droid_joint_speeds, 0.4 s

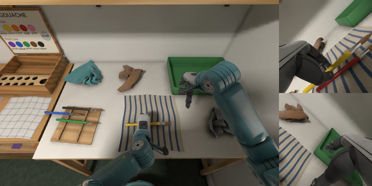R joints 27 23 -25 122 14 -98 33, 467 -189 211, 0 0 -100, 100 0 0, 96, tips 15 -12 123, 21 106 124, 4 106 125. L joints 7 1 -55 93 -49 -63 66, 406 -24 50, 37 0 -93, -93 0 -37, 7, tips 15 -36 124, 21 -58 125, 4 -57 125. Torso joints 381. Base. Head 0 52. Camera 120 0 651, 62 0 -78, 0 -100 0

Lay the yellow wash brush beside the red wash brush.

[0.00, 0.00, 0.00, 0.00, 0.00, 0.00, 0.00, 0.00, 0.000, 0.000, 0.000, 0.000, 0.000, 0.000, 0.000, 0.000, 0.000, 0.02, -0.07, -0.01, -0.20, -0.08, 0.07, 0.12, 1.00, 0.000, 0.000, 0.000, 0.000, 0.000, 0.000, 0.000, 0.000, 0.000, 0.000, 0.000, 0.000, 0.000, 0.00, 0.00]
